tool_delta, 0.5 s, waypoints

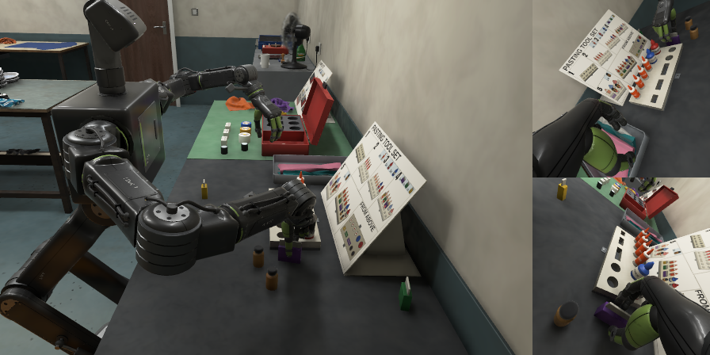R 74 571 775, -1 100 1, 22 0 98, 34, tips 15 22 125, 24 71 125, 6 71 125, -10 40 66, -21 39 60. L 10 446 1238, 1 100 0, -79 1 61, 43, tips 15 -17 124, 23 -76 126, 7 -76 126, -10 -40 66, -21 -39 60. Base. Camera 620, 1 44 90, 100 -2 0

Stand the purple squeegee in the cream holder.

R500501508500500500494t500506499i500498500m500498500r500500499l501500500 L500500500500500500501t500500500m500500500r500500500l500500500 B500500500
